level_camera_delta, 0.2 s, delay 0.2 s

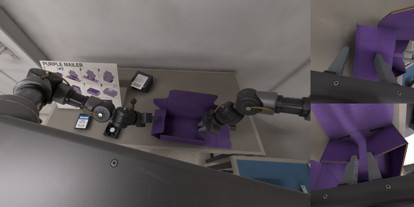R 251 674 245, -27 96 5, -16 1 -99, 19. L -10 661 292, 64 71 30, 77 -58 -26, 54. Base. Camera 1550, 0 86 51, 100 0 0

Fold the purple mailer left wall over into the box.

R501502499499500500501 L546504493500498508504 B500500500
